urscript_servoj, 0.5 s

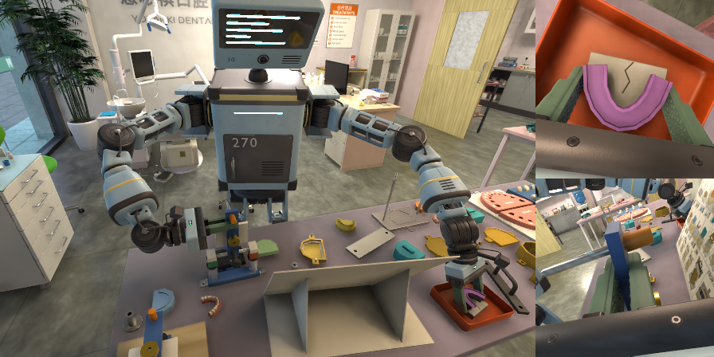R joints 99 34 -121 74 21 70 64, 479 -75 228, -25 97 1, 96 25 -11, 11. L joints 93 53 -119 53 90 -35 36, 586 592 24, 42 22 -88, 45 -89 -1, 77. Torso joints 506. Base. Camera 1057 -15 678, -87 5 -48, 4 100 2
servoj([1.7348, 0.5957, -2.1069, 1.2988, 0.3710, 1.2244, 1.1130]) # right
rq_move(231) # right
servoj([1.6209, 0.9249, -2.0748, 0.9305, 1.5644, -0.6137, 0.6337]) # left
rq_move(76) # left
set_torso([0.506])
set_base([0.000, 0.000, 0.0000])

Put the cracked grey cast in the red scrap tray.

servoj([1.7383, 0.5966, -2.1062, 1.3008, 0.3709, 1.2243, 1.1142]) # right
rq_move(233) # right
servoj([1.6141, 0.9207, -2.0730, 0.9214, 1.5708, -0.6149, 0.6260]) # left
rq_move(51) # left
